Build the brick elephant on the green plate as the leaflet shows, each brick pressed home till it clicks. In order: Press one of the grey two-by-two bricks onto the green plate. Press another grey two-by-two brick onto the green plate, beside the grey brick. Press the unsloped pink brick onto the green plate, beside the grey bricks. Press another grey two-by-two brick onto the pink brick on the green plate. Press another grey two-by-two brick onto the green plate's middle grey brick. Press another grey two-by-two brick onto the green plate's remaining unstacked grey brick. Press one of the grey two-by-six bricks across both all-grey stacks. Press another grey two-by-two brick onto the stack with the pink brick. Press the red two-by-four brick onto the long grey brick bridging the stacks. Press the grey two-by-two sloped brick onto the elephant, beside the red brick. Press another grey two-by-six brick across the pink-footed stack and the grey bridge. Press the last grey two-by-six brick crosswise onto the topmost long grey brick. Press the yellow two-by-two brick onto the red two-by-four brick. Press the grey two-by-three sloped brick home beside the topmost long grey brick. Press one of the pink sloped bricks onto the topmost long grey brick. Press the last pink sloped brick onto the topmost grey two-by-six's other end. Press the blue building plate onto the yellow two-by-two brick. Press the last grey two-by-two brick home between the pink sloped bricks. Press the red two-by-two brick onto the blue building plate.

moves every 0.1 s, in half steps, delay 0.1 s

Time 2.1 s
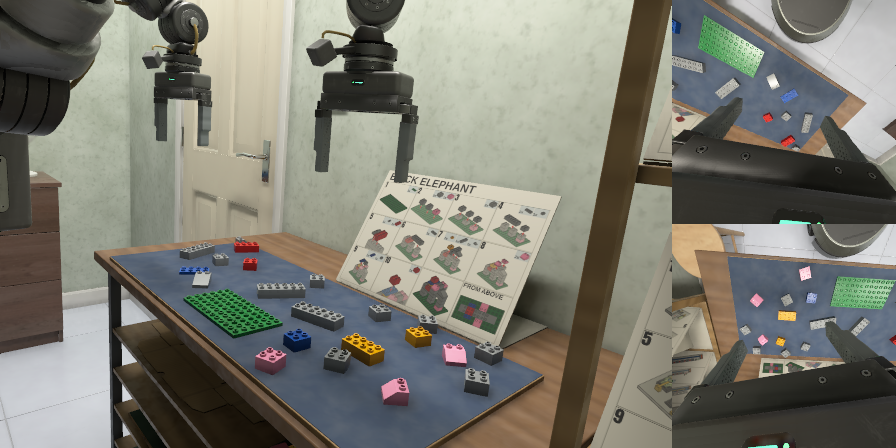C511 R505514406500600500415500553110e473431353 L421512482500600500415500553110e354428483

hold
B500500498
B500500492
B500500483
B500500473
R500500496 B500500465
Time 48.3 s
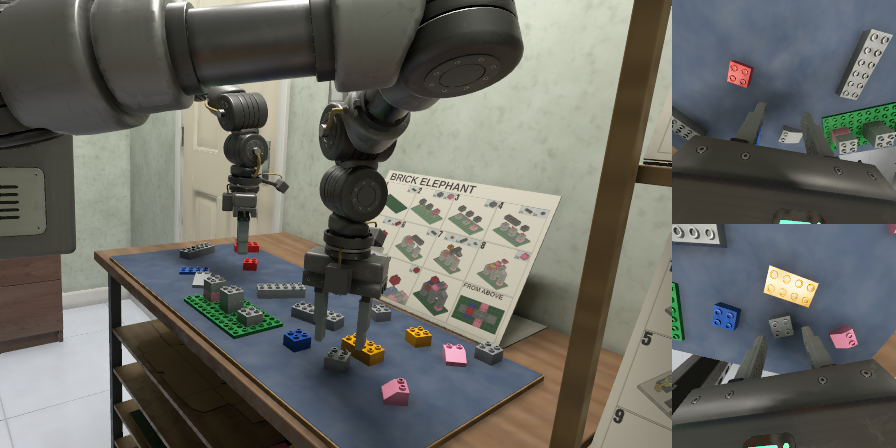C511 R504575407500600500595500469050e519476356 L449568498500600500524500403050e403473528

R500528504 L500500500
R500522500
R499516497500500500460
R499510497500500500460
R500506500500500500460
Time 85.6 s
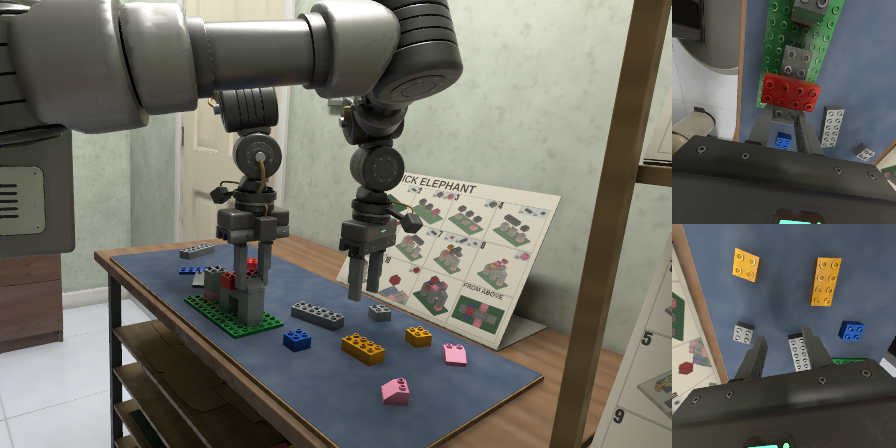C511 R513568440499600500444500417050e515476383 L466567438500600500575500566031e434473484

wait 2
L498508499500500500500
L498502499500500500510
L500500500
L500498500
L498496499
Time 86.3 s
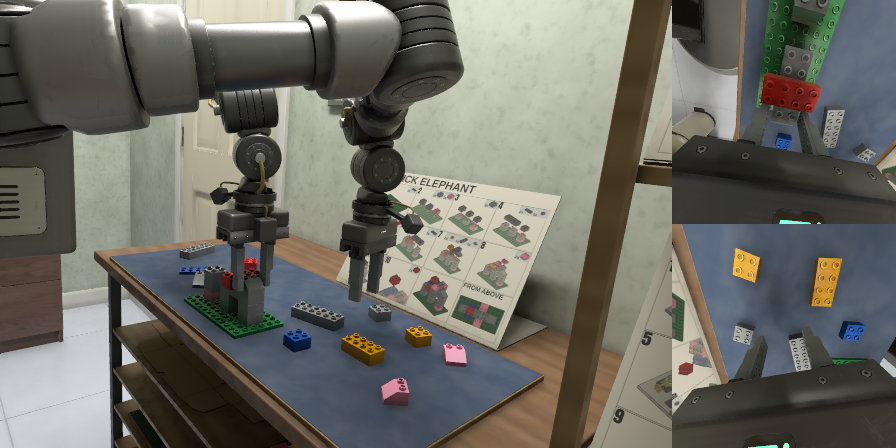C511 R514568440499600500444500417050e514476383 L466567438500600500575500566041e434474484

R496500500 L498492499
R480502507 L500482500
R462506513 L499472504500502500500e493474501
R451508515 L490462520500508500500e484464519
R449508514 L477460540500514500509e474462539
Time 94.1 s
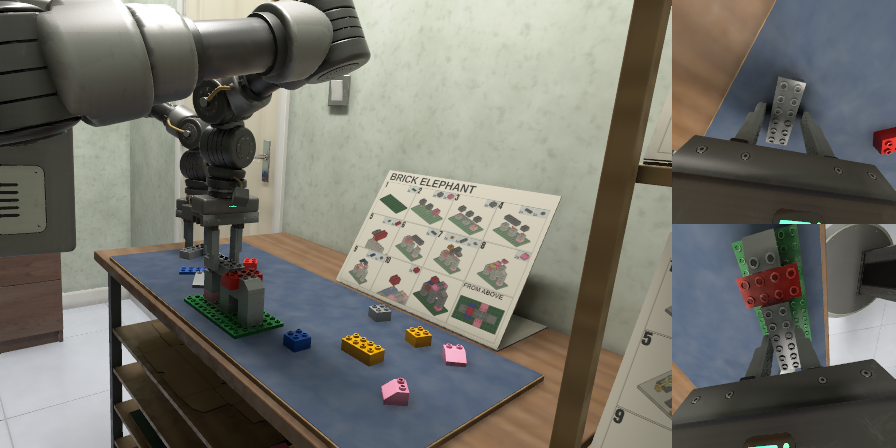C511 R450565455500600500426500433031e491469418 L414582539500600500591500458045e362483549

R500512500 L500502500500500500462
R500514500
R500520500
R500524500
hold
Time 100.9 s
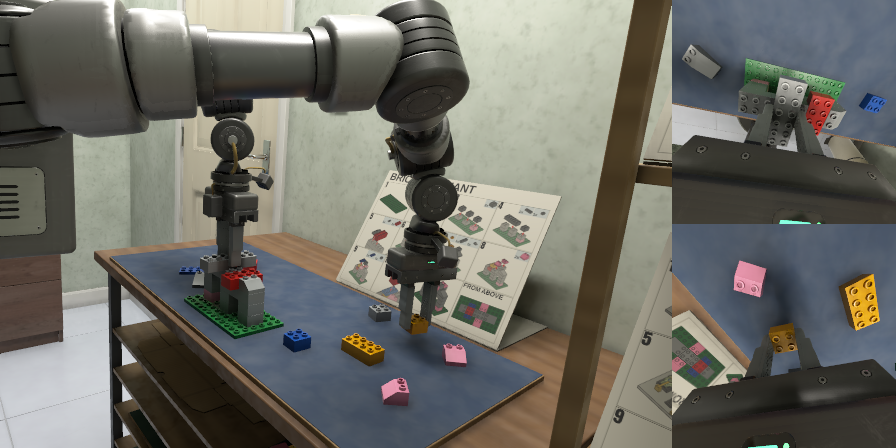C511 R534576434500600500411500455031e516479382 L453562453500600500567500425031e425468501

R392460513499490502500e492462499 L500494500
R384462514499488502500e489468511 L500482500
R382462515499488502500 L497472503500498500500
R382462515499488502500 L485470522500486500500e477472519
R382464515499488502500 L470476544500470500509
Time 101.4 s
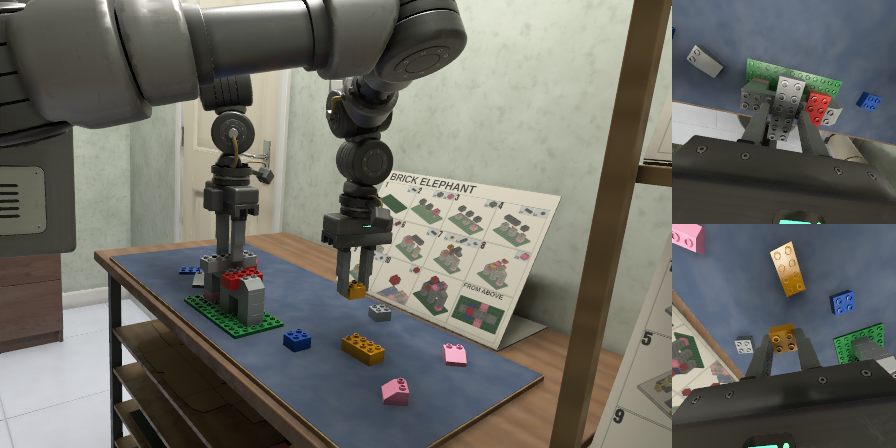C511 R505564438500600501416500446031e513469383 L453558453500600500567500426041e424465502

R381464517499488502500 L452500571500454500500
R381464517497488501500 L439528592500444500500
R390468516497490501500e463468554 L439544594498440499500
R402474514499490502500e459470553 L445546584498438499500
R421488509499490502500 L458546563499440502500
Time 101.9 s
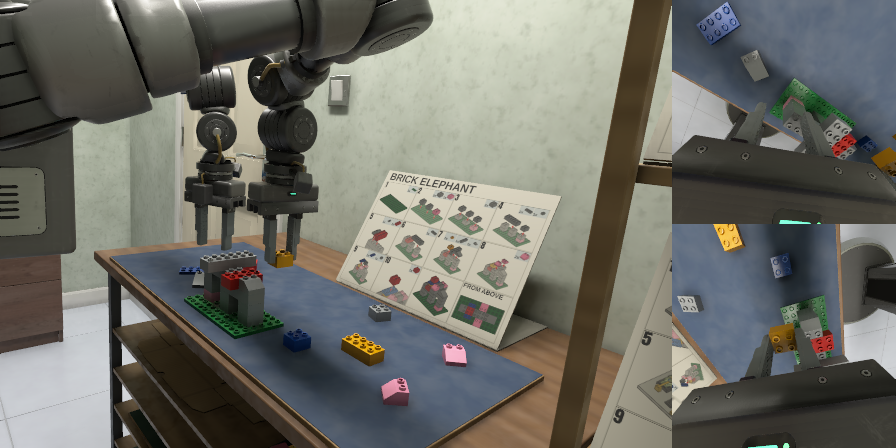C511 R474555442500600500422500437031e505461395 L440561472501600500592499461050e411468520

R440498504500492500500 L470548544501442503500
R467508502 L483542526502450501500
R487512501 L492534514500464500500e494524510
R496508500 L498524506500480500500
L499512502
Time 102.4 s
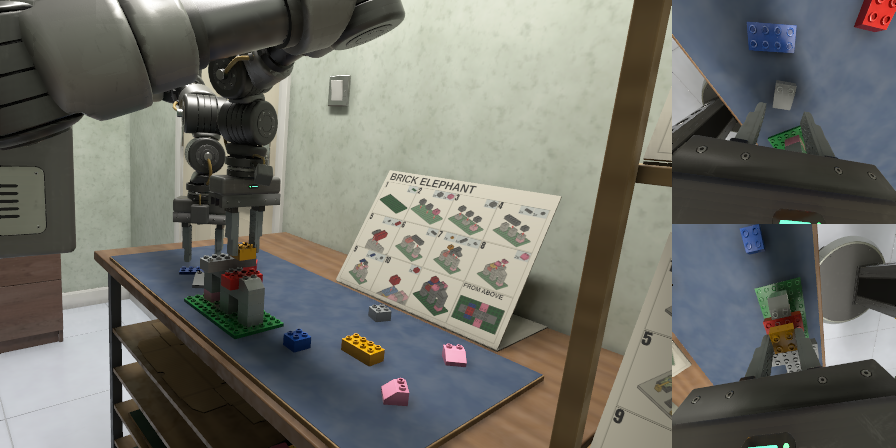C511 R461554443500600500426500433031e499460403 L432572483500600500600500509050e403478530

R500500500 L498504499
hold
hold
hold
hold
hold
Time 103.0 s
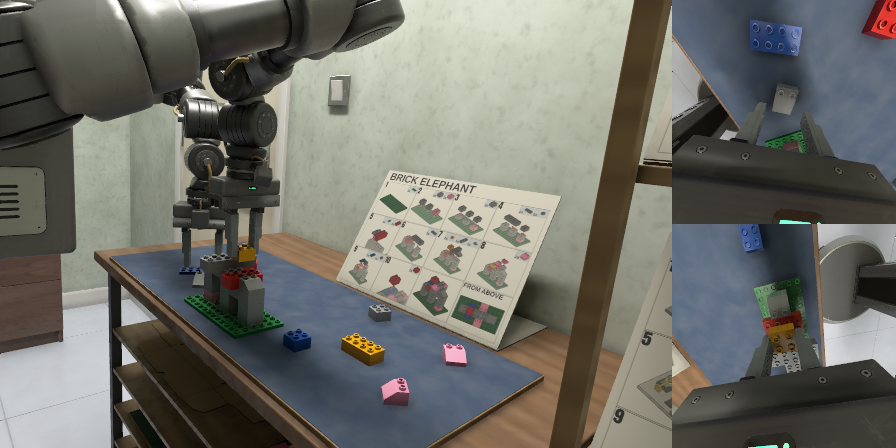C511 R461555443500600500426500433031e499460403 L432574483500600500599500512050e403479530

R499500497
hold
hold
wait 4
R502510501 L499514504
R502522501 L499528508
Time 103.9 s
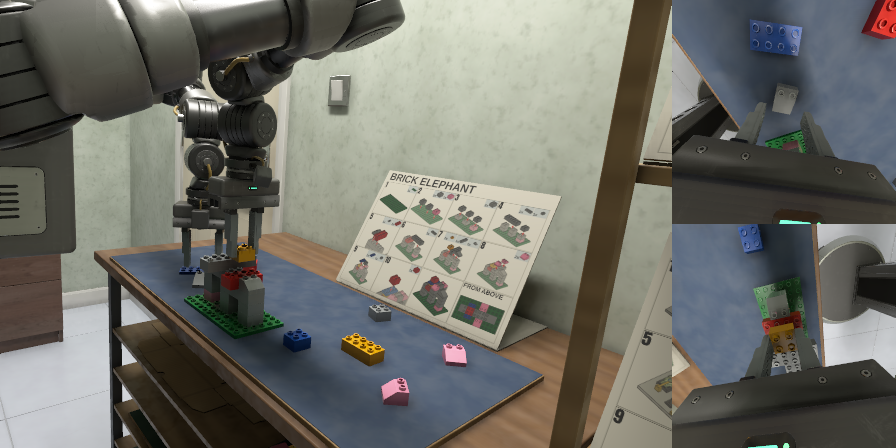C511 R461555443500600500426500433031e499460403 L432574483500600500599500512050e403479530

R502526501 L500532506
R499524502 L501528503
R498518499 L498522499
R498512499 L498514499500500500460
R500510500 L500510500500500500460
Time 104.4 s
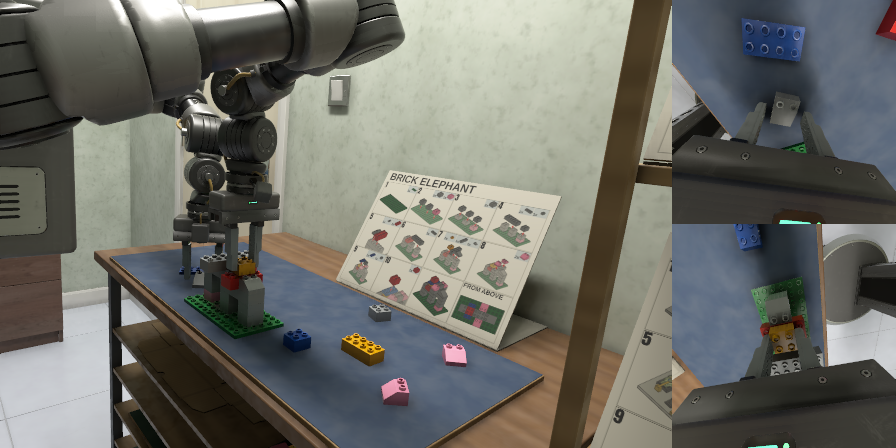C511 R461561443500600500426500433031e500465405 L432582484500600500599500512050e404485531

R500512500 L500506500500500500460
R500514500
R500516500 L502502501500500500464
L500500500
hold
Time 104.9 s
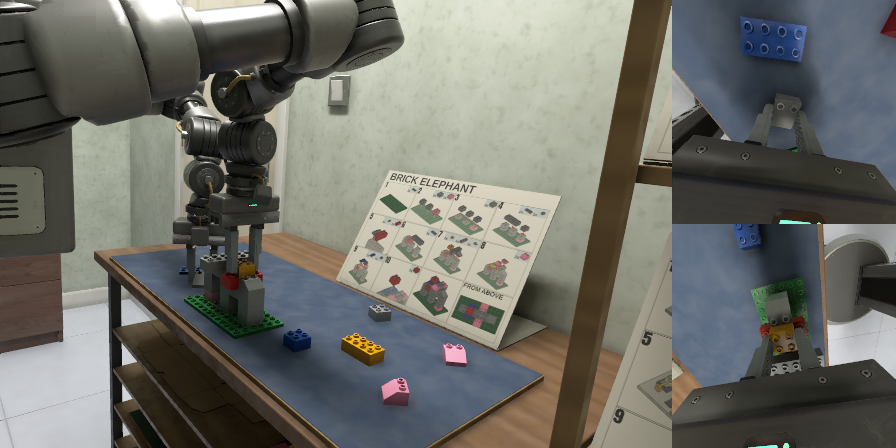C511 R461562443500600500426500433031e500466405 L432583484500600500599500512031e404486531

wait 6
L504502501
hold
hold
hold
R500508500 L502482501500520500500
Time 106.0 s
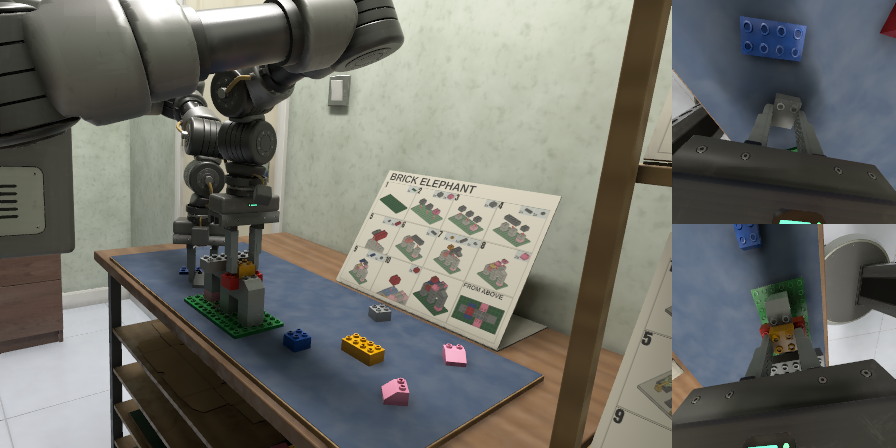C511 R461562443500600500426500433031e500466406 L432583484500600500599500512031e404486531

R500502500500500500510 L503464499500542500500
R500500500 L504458495500560500500
L506460490500574500500e505458487
R500498500 L510462485500582500500
R501492498 L513464479500580500500
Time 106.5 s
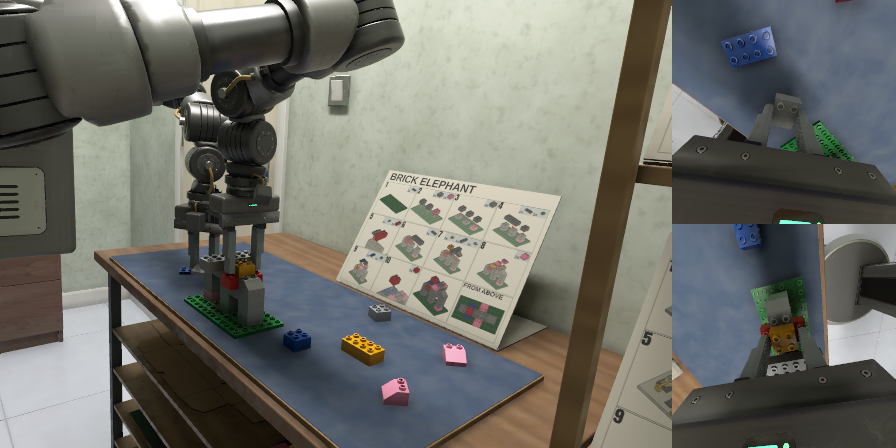C511 R461562444500600500426500433041e500466405 L433574483500600500595500469031e404479529

R500482500 L514466475500582500500
R503472499 L514468475500582500500
R523464492500506500500 L515470474500582500500e517468473
R547464484500512500509 L516472472500582500500
R579486476499518502500 L517474468500582500500
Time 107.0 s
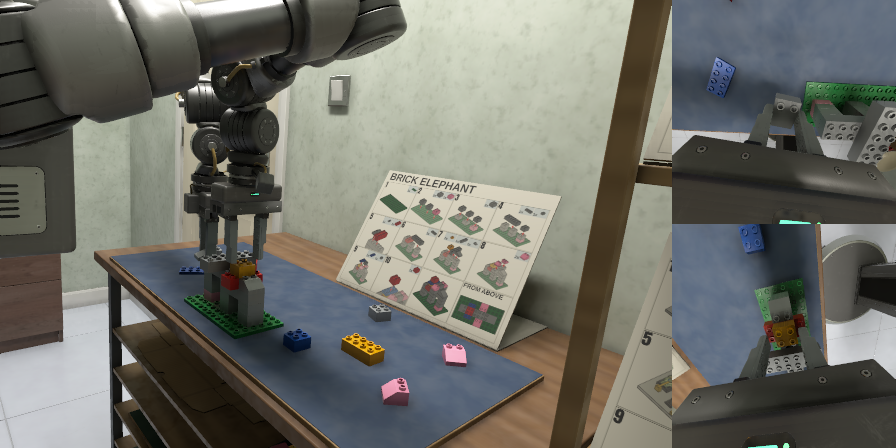C511 R463556443500600500424500434041e501462402 L437565477500600500546500411031e408470524

R605508469499522502500e543508425 L519474469500582500500
R615520466500524500500e541516424 L518476471500582500500
R615522466501526498500e535520428 L516476470500582500500
R610524467500526500500e530524435 L517476468500580500500
R612524467500526500500e526524441 L518478466500580500500
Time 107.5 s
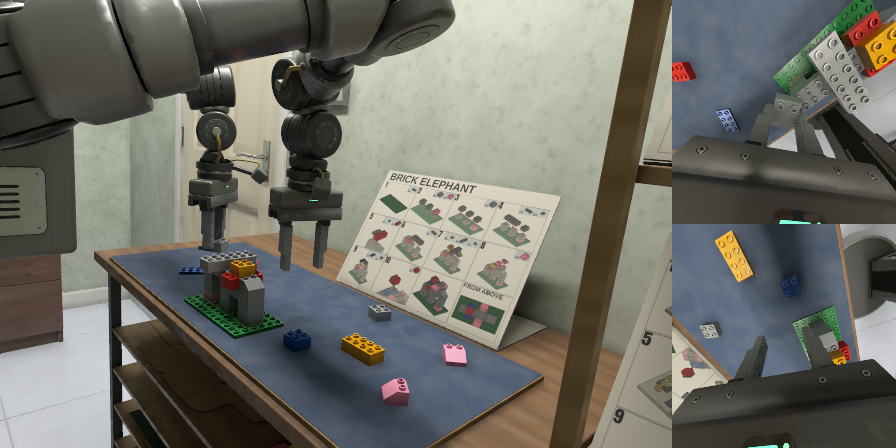C511 R490557435499600500413499451050e511464383 L441558469500600500471500404031e412463516

R612524467501524498500e520522450 L520482467500566500500
R613524466501524498500 L519488469500550500500
R615524466501526498500 L513496477500528500500
R612522467499526497500 L507506488
R607522470499526497500
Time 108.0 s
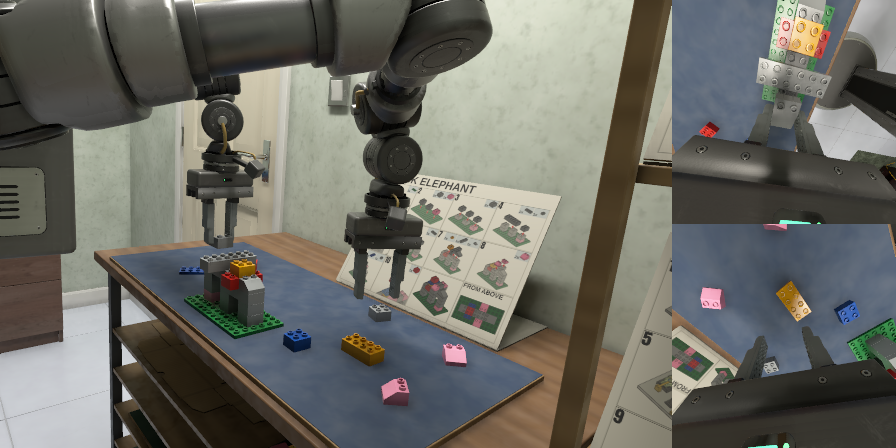C511 R521564426499600500404499474050e517471369 L446554461500600500426500433031e417459508

R599522473500526500500
R584522478501524498500
R568524482501524498500e503518510
R546524488501520498500
R526522493499516497500
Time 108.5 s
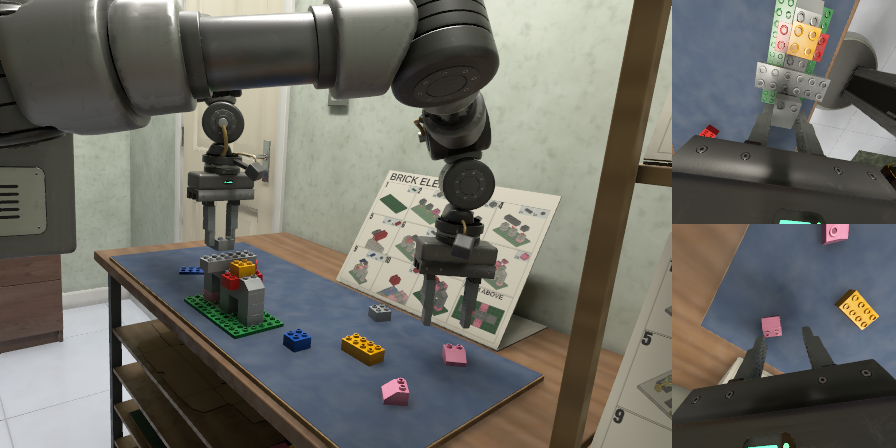C511 R546570418499600500400499497050e518477368 L446555460500600500426500433031e418460508

R512516498
R504510500
R501506503
hold
hold
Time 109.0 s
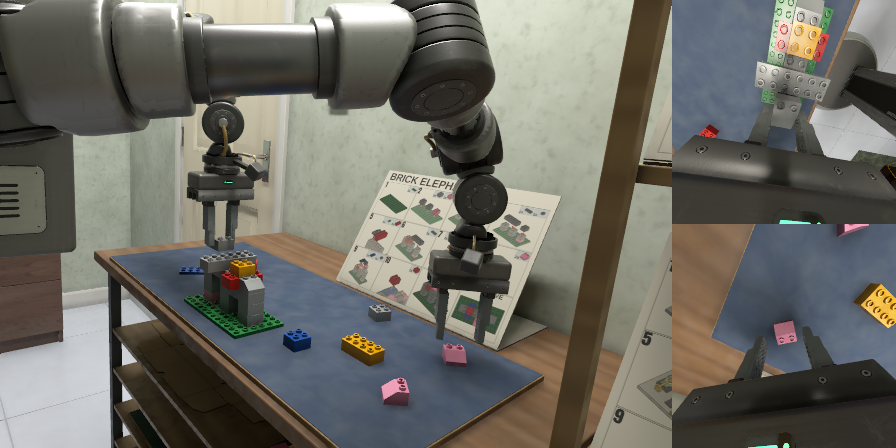C511 R549574417500600500400500504050e519480370 L446555460500600500426500433031e418460508

R499498497
hold
hold
hold
R499500502
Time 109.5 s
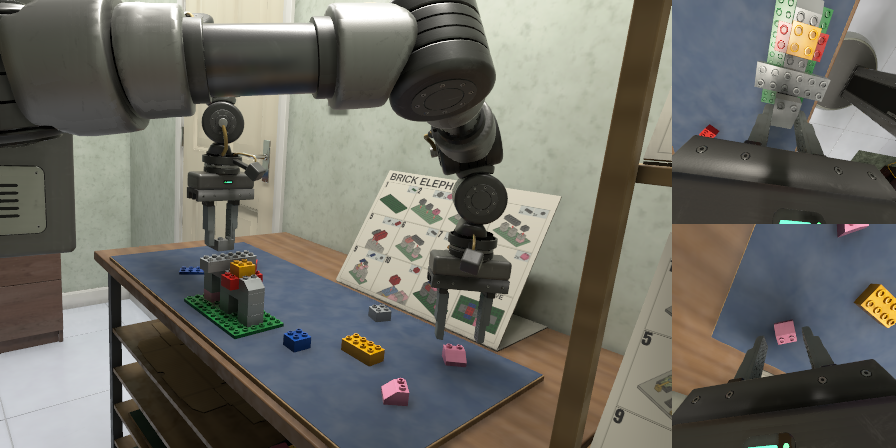C511 R549574417500600500400500504050e519480370 L446555460500600500426500433031e418460508

L498500499
R499500504
R499500502
hold
hold
hold
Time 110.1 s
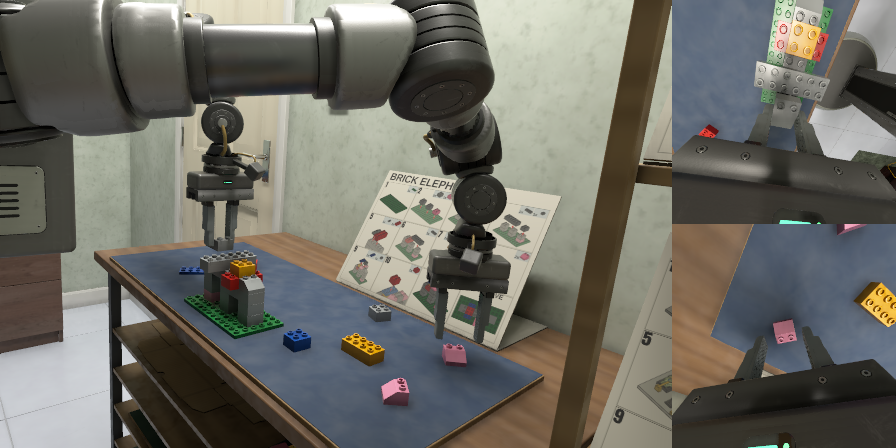C511 R549574418500600500400500504050e519480370 L446555460500600500426500433031e418460508

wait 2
R500512504 L497506503500502500500
R501526509500498500500 L494514504
R499530508 L495520502
R499528504 L497522501
R499522502 L501516498
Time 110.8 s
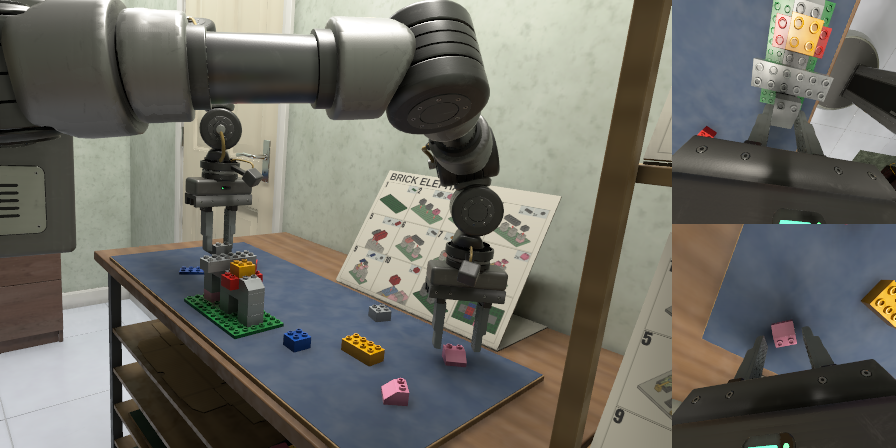C511 R549579419500600499400500503050e519483372 L445559461500600500425500434031e418462509

R500516500502500501460 L503510497
R500510500500500500460 L501508498
R500504500500500500460 L500510500
R500500500500500500460 L500512500
R500500500500500500469 L500514500
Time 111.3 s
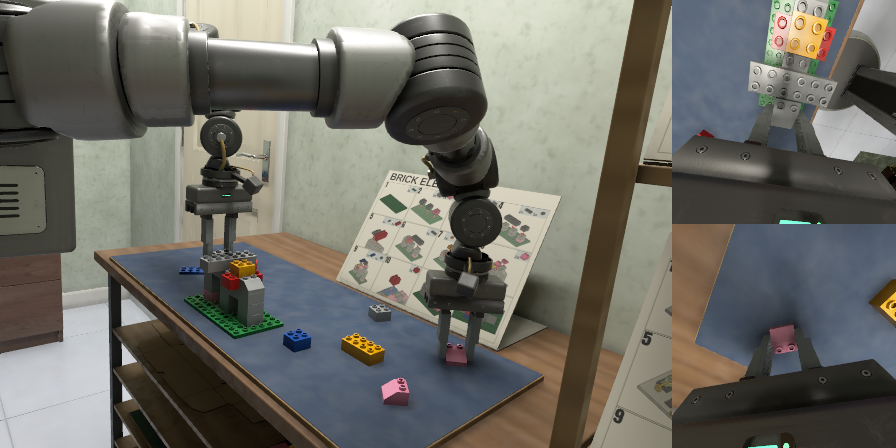C511 R549583419500600500400500503031e519486373 L446561460500600500425500433031e419464508

L500518500
L500522500
hold
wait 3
R503502499
hold
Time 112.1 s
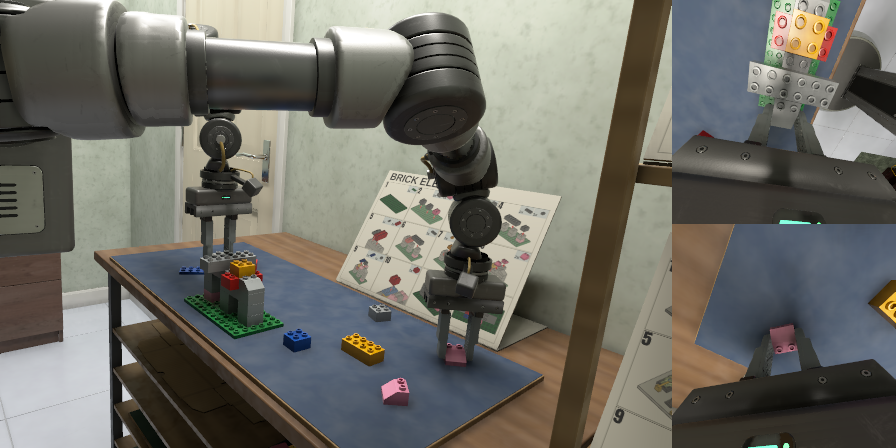C511 R549583419500600500400500503031e519486373 L446562460500600500425500433031e420465508

hold
hold
R499480504500484500500 L500510500
R491460507500466500500e499476491 L500504500500500500510
R465452518500450500500 L500502500
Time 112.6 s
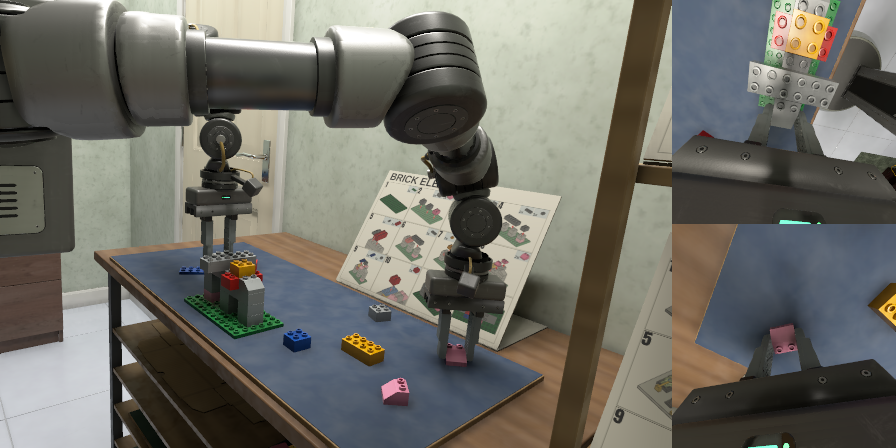C511 R549581419500600500400500498031e519485372 L446562460500600500425500433031e420465508

R435456528500440500500 L500500500
R413460539500434500500 L499498502
R403466543499432502500 L497494501
R400470544499432502500 L498482499
R399472543499432502500e484464535 L499470504500498500500
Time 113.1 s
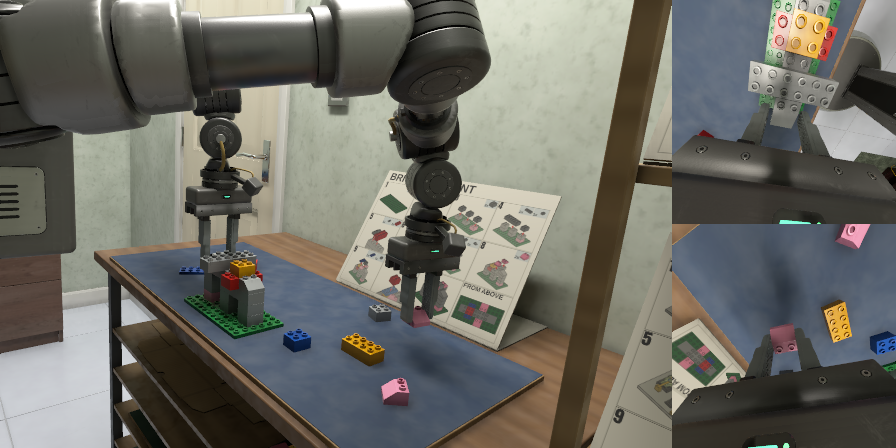C511 R531570427500600500416500446031e517476372 L446561460500600500425500433041e419465508

R399472543500434500500e479462541 L489466522500488500500
R399472543500434500500e478466545 L477470542500474500509e458472535
R399472543499434502500e474468548 L461492566500460500500
R398470545499432502500 L453516585500450500500
R398472545499432502500 L449530594500446500500
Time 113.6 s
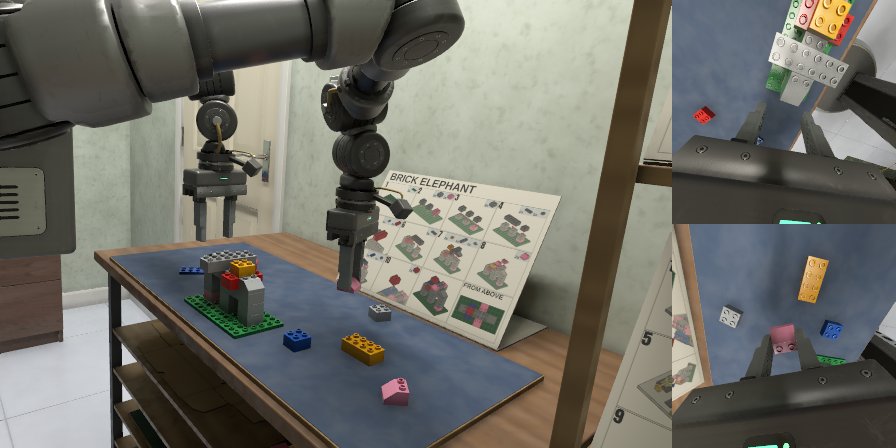C511 R504562438500600500465500406031e512466384 L441555469500600500439500421050e411459515

R400472544500434500500 L449534594500446500500
R399472543500434500500 L449536589500444500500
R399472542500432500500 L451536584500444500500e427530559
R406476540499434502500 L459540570500446500500e442530543
R413478539501436503500 L470542555500448500500
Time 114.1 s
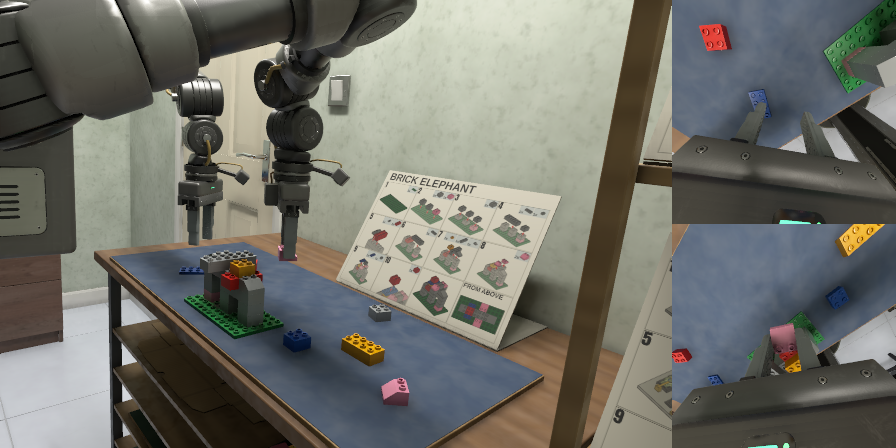C511 R477554450500600500528500404031e500458400 L427564493500600500486500401050e391468535

R429490532501446503500e454482546 L483538532500456500500
R446502522500458500500 L491532516502466501500
R470510511500478500500 L498522506502482501500
R487512506502494501500 L499510502
R497510501 L500504500
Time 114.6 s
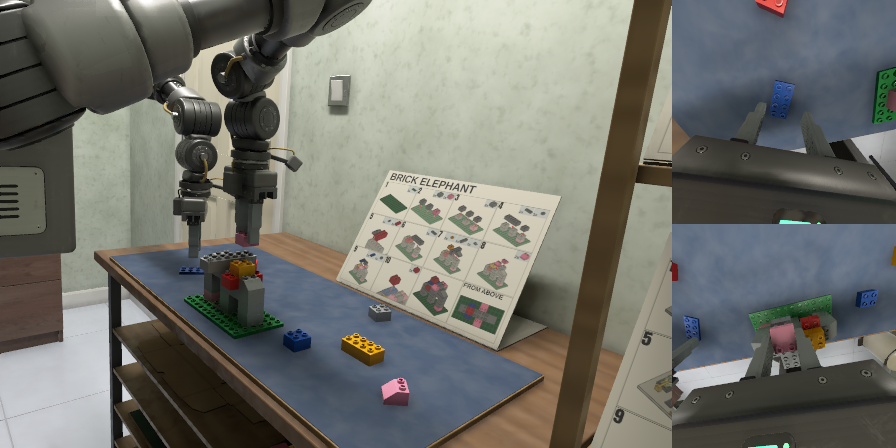C511 R459552458500600499567500425031e489454412 L422573502500600500522500402050e385475540

hold
hold
hold
hold
L503500499
R501498498
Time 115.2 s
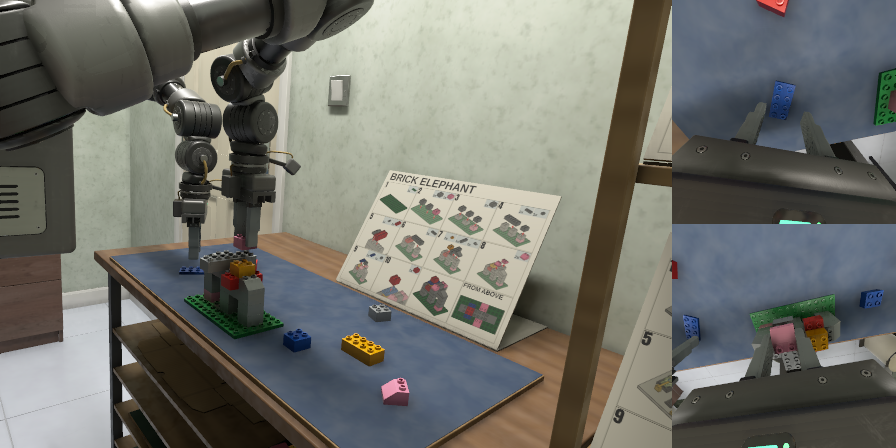C511 R459554458500600500567500426031e490455412 L422574502500600500522500402050e385476540

R499498497
hold
hold
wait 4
R501504498
R501508498
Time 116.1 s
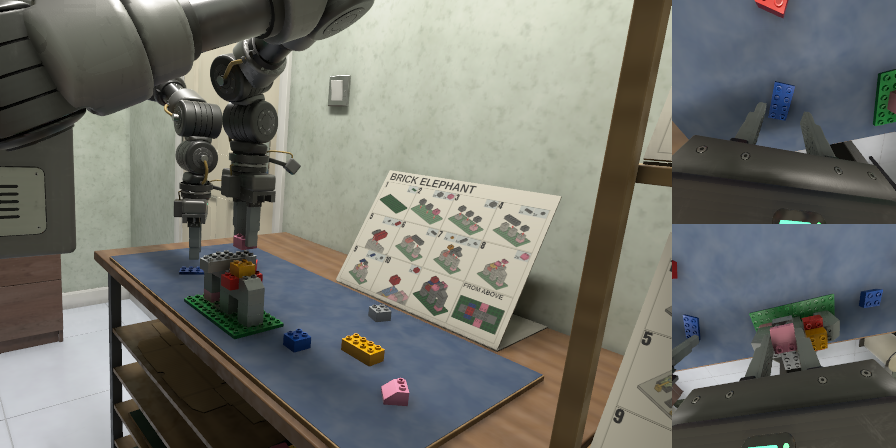C511 R459554458500600500567500425031e490455412 L423574502500600500522500402050e385476540

R501510498
R500510500
R500510500
R500510500
R498510499499500502500
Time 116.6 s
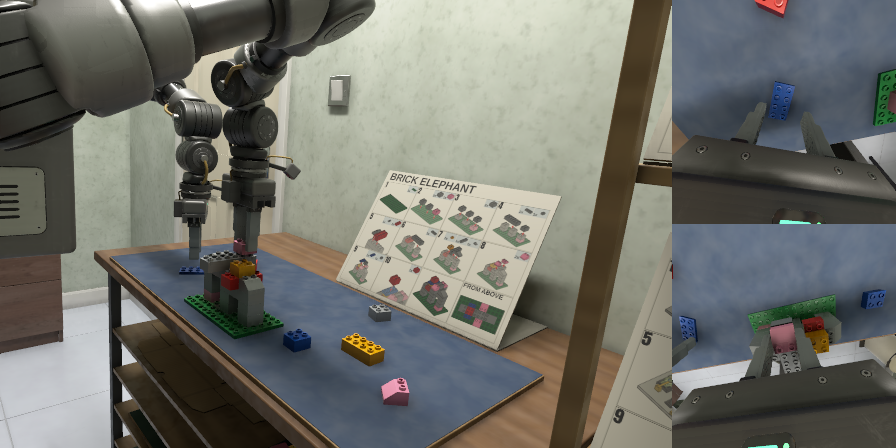C511 R459556458500600500567500425031e490457413 L423574502500600500522500402050e385476540

R497516497
R495520496497498503500
R495522496494498504500
hold
hold
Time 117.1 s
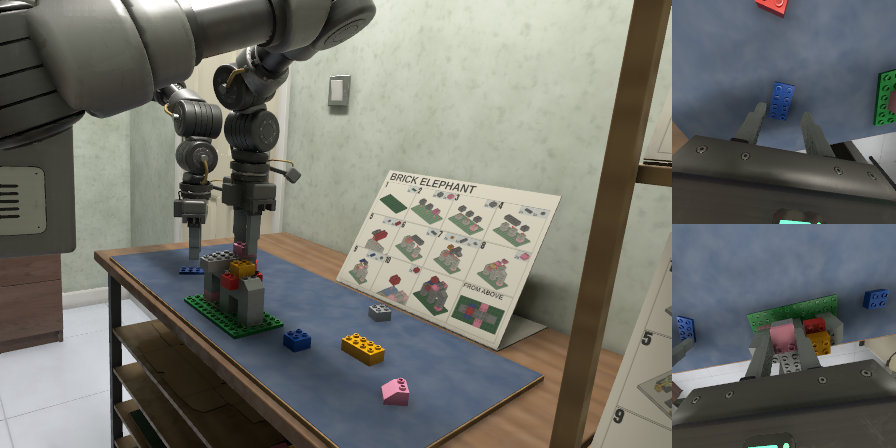C511 R459557458498600499567500426031e491458413 L423574502500600500522500402050e385476540

hold
R497510497
R500504500500500500510
R500500500
hold
R500498500
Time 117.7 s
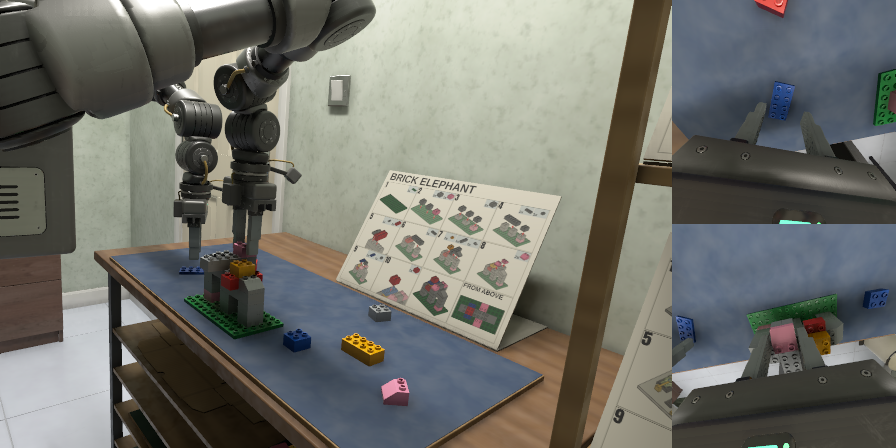C511 R459557458498600499567500426041e491459413 L423574502500600500522500402050e385476540

R500492500
R500482500
R501472496
R516464483500504500500
R534466464500512500509
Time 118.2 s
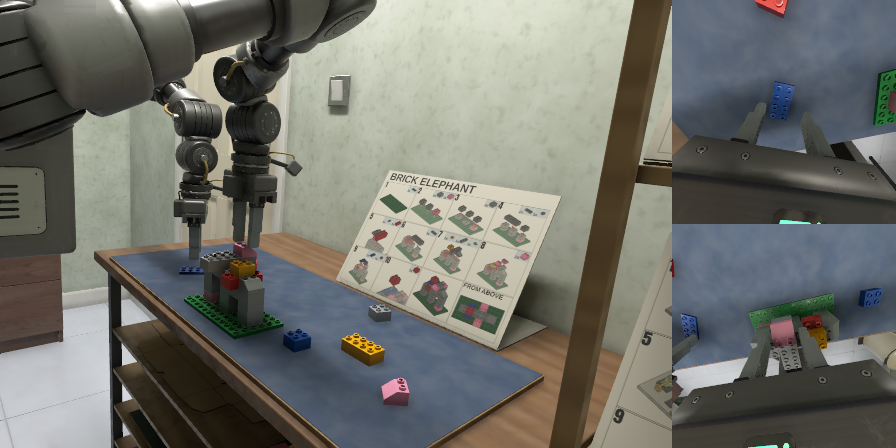C511 R459553457498600499567500425041e490456412 L423574502500600500522500402050e385476540

R557486439500518500500
R575512416500522500500e556502419
R584526409500524500500e561512408
R585528407500524500500e558518403
R581530410498522499500e552524402
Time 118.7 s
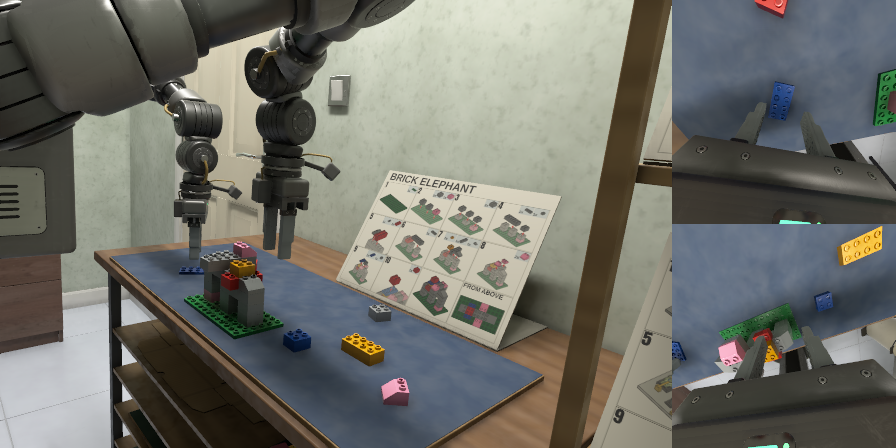C511 R477553438498600500551501414050e503454393 L423574502500600500522500402050e385476540

R582530408498522499500e545526399
R582530408499524497500e536524398
R585530407501524498500e530526393
R582530408500524500500
R581530410500524500500e520546390
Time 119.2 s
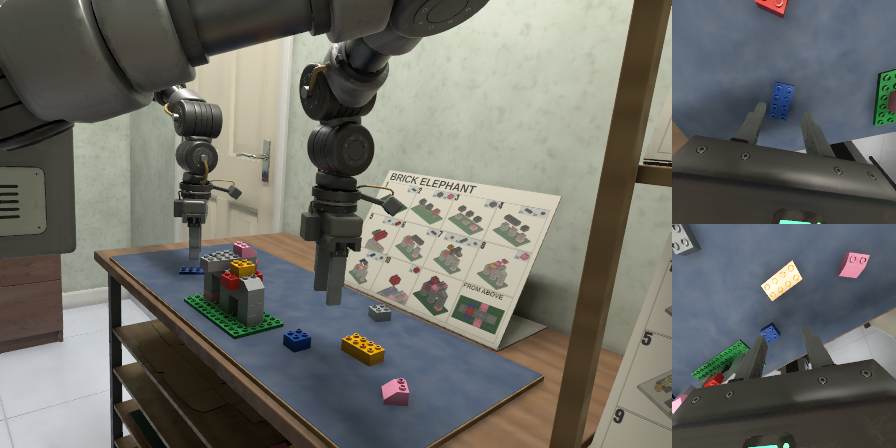C511 R500562413498600500531500405050e515461364 L423574502500600500522500402050e385476540

R577528415499524497500e514550400
R570526422499524497500e505540418
R558526435499524497500e500528435
R546528450501522498500e498524452
R530526467501518498500
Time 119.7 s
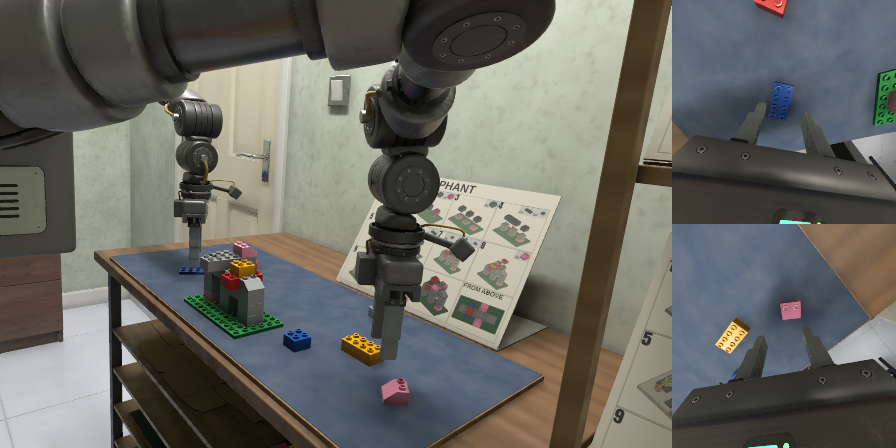C511 R519569392499600500509500400050e518472339 L423574502500600500522500402050e385476540

R519522480498514499500
R510516491498508499500
R503510497e502516494
R500504500
R500502500
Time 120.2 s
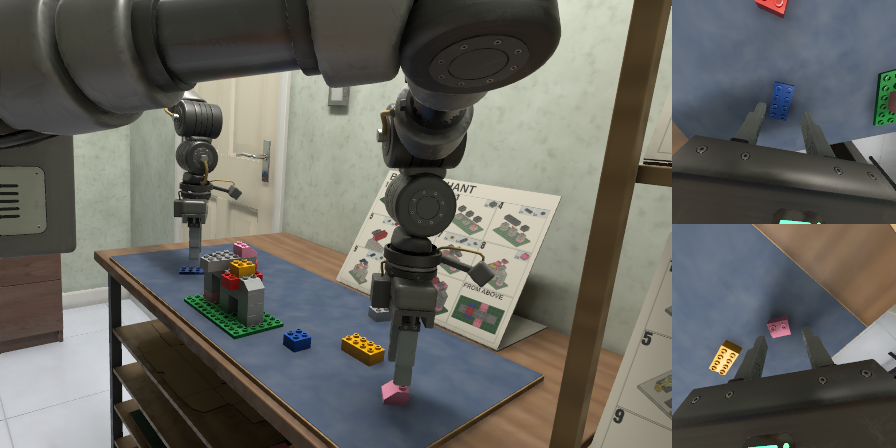C511 R522574388499600500501500400050e518477334 L423574502500600500522500402050e385476540

hold
hold
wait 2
R500512506
R499526513
R500530511
